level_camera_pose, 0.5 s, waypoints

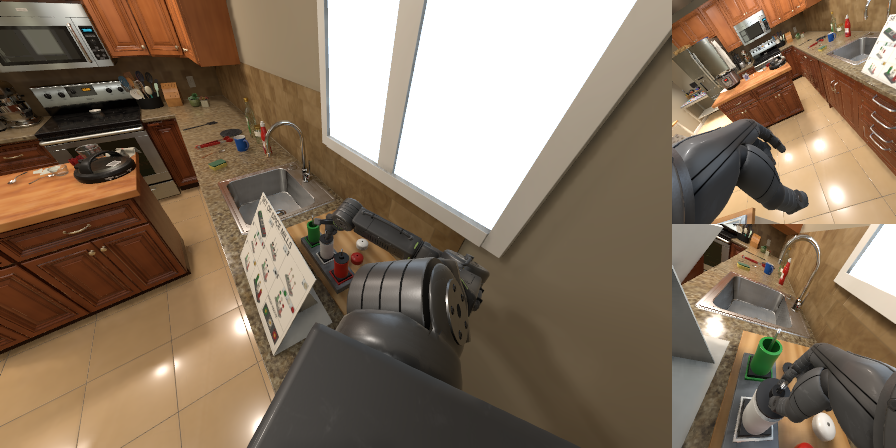R -32 552 562, -25 97 -3, -10 0 99, 5, tips 13 27 104, 13 51 106, 6 38 52, -8 36 47, -18 35 43. L -486 367 -240, 18 97 18, 71 0 -71, 37, tips 12 -5 104, 13 -73 106, 5 -37 62, -9 -34 55, -18 -33 50. Base. Head -65 42. Camera 1620, 0 66 75, 100 0 0
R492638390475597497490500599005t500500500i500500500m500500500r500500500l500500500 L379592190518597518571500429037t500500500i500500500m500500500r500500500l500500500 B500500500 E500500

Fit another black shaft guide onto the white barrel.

R492640390475597497490500599000t501511497i502488496r500499501 Lt500501500i500499500m499501500
